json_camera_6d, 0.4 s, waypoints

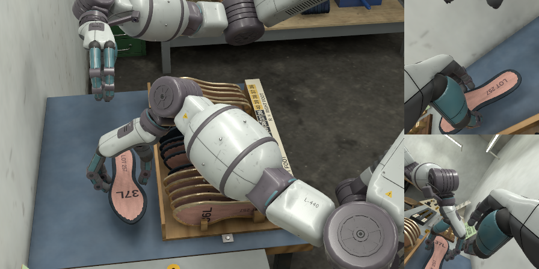R -209 -94 1266, 8 100 1, 10 0 -100, 36, tips 21 30 153, 30 86 155, 6 86 155. L -174 98 1281, -2 79 61, 99 -6 12, 59, tips 21 -16 153, 30 -93 155, 6 -97 155. Base. Camera 993, 1 -75 -66
{"right": {"position": [-0.209, -0.094, 1.266], "rotation": [0.992, -0.078, 0.096, 0.096, -0.001, -0.995], "gripper": 0.036, "thumb": [0.021, 0.030, 0.153], "index": [0.030, 0.086, 0.155], "middle": [0.006, 0.086, 0.155]}, "left": {"position": [-0.174, 0.098, 1.281], "rotation": [-0.134, -0.604, 0.786, 0.991, -0.062, 0.121], "gripper": 0.059, "thumb": [0.021, -0.016, 0.153], "index": [0.030, -0.093, 0.155], "middle": [0.006, -0.097, 0.155]}, "base": [0.000, 0.000, 0.000]}

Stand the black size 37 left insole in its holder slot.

{"right": {"position": [-0.209, -0.093, 1.267], "rotation": [0.992, -0.079, 0.095, 0.095, 0.000, -0.995], "gripper": 0.035, "thumb": [0.021, 0.030, 0.153], "index": [0.030, 0.086, 0.155], "middle": [0.006, 0.085, 0.154]}, "left": {"position": [-0.174, 0.072, 1.259], "rotation": [-0.070, -0.617, 0.784, 0.997, -0.021, 0.072], "gripper": 0.044, "thumb": [0.022, -0.039, 0.150], "index": [0.030, -0.080, 0.152], "middle": [0.006, -0.089, 0.153]}, "base": [0.000, 0.000, 0.000]}
